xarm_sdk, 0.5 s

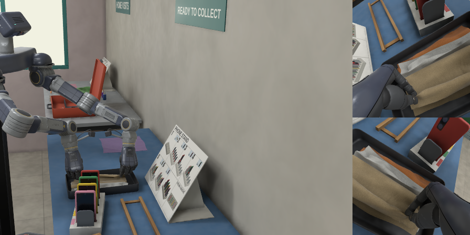R 440 -118 38, -1 35 -94, 49 -82 -31, 0, tips 6 45 123, 18 47 124, 6 45 65, -10 42 58, -22 41 53. L 602 -31 39, -31 18 -93, -48 82 32, 0, tips 13 -38 126, 17 -51 125, 6 -45 64, -10 -43 57, -22 -41 51. Base. Camera 1176 -1644 820, -19 94 -28, 98 21 4
right.set_servo_cartesian([440.0, -118.1, 37.7, -161.7, -9.4, 27.9])
right.set_gripper_position(0)
right.move_thumb(6.0, 44.6, 122.9)
right.move_index(17.8, 47.1, 124.2)
right.move_middle(6.3, 44.9, 64.9)
right.move_ring(-10.4, 42.5, 57.7)
right.move_little(-22.0, 41.1, 52.6)
left.set_servo_cartesian([602.3, -31.1, 38.8, 161.3, -9.3, -146.2])
left.set_gripper_position(0)
left.move_thumb(12.5, -38.3, 126.2)
left.move_index(16.7, -50.9, 125.5)
left.move_middle(6.1, -45.1, 63.9)
left.move_ring(-9.9, -42.8, 56.8)
left.move_little(-22.1, -41.2, 51.2)
base.move(0.0, 0.0, 0.0)

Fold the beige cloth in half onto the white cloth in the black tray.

right.set_servo_cartesian([441.4, -120.0, 36.6, -161.7, -9.5, 27.9])
right.move_thumb(15.4, 50.7, 122.2)
right.move_index(18.3, 42.2, 122.3)
right.move_middle(6.3, 44.8, 64.9)
right.move_ring(-10.5, 42.7, 56.9)
right.move_little(-21.7, 41.1, 52.7)
left.set_servo_cartesian([603.5, -33.4, 37.1, 161.8, -9.6, -146.3])
left.set_gripper_position(1)
left.move_thumb(15.6, -54.7, 122.3)
left.move_index(18.4, -40.2, 121.7)
left.move_middle(6.1, -45.1, 64.0)
left.move_ring(-10.0, -42.9, 56.9)
left.move_little(-21.0, -41.5, 51.3)
